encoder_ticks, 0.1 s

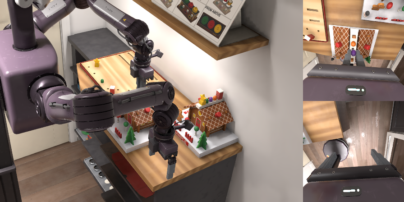R joints -1 121 -4 122 -68 22 126, 363 -401 192, 0 0 -100, 0 -100 0, 110. L joints 117 9 -115 87 -71 28 -9, 500 10 193, 0 0 -100, 7 -100 0, 14. Torso joints 772. Base. Camera -181 -1216 1169, 42 69 -59, 88 -48 6
2031,3419,2001,3442,1275,2303,3484,110,3379,2151,745,3034,1237,2362,1941,14,772,0,0,2048

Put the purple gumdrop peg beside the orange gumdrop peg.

2031,3419,2002,3442,1275,2303,3484,110,3378,2153,745,3038,1238,2360,1942,0,772,0,0,2048
